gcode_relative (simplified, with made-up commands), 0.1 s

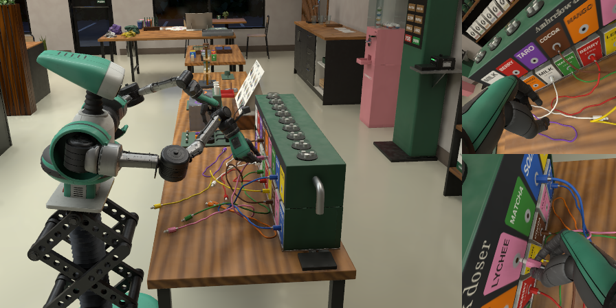R 647 62 199, 66 40 -63, 1 -85 -53, 3, tips 15 35 125, 15 60 126, 7 45 63, -10 43 55, -22 42 51. L 471 330 263, 0 0 -100, -98 -18 0, 13, tips 15 -27 124, 15 -67 126, 6 -44 74, -10 -40 66, -21 -39 60. Base. Camera 452 -1653 875, 5 93 -36, 100 -6 -2

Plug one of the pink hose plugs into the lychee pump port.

T1 G91 G1 X2.2 Y0.5 Z0.2 A0.0 B0.0 C0.0 S0.0
T2 G91 G1 X0.0 Y0.0 Z0.0 A0.0 B0.0 C0.0 S13.4
